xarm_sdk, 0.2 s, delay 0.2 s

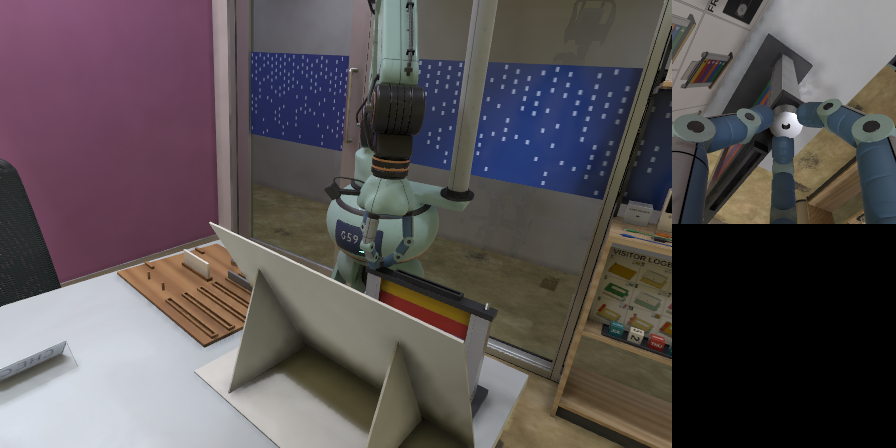R 395 210 200, -1 0 -100, -100 4 1, 18, tips 0 -17 145, 18 9 146, -13 6 146. Base. Camera 994 461 491, -82 -47 -34, -52 85 7
arm.set_servo_cartesian([395.2, 210.4, 199.7, 179.7, -0.2, -92.6])
arm.set_gripper_position(110)
arm.move_thumb(0.0, -17.4, 145.3)
arm.move_index(17.5, 9.5, 145.6)
arm.move_middle(-12.7, 6.4, 145.9)
base.move(0.0, 0.0, 0.0)

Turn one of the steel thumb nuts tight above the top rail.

arm.set_servo_cartesian([395.2, 209.9, 199.6, 179.9, -0.4, -143.6])
arm.set_gripper_position(19)
arm.move_thumb(0.0, 0.6, 135.4)
arm.move_index(-6.6, -3.5, 130.5)
arm.move_middle(12.4, -5.8, 127.8)
